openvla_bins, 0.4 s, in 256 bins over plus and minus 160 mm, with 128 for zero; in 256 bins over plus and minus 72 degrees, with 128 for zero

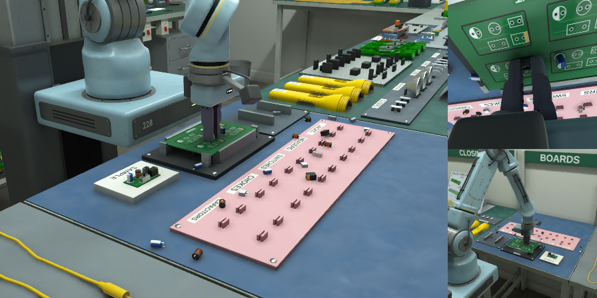R -23 -29 807, 0 92 38, 55 -32 77, 9. Base. Camera 319, 0 -92 -38

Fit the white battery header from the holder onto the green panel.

128 127 127 128 128 128 0 128 128 128
